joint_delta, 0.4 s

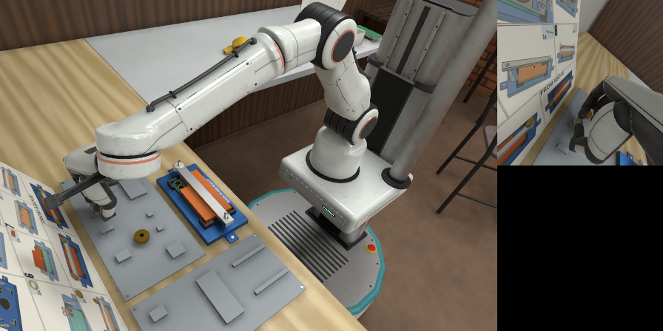R joints -1 35 74 -68 88 74, 728 -131 31, 0 -6 -100, 8 -99 6, 3, tips 24 48 155, 26 82 157, 10 63 92, -15 60 82, -31 58 75. Torso joints 323. Base. Camera 837 396 616, -53 -52 -67, -77 63 12

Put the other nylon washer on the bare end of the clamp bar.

R482393616522412466497t500502499i500497498m500500501r500500501l501500501 B500500500
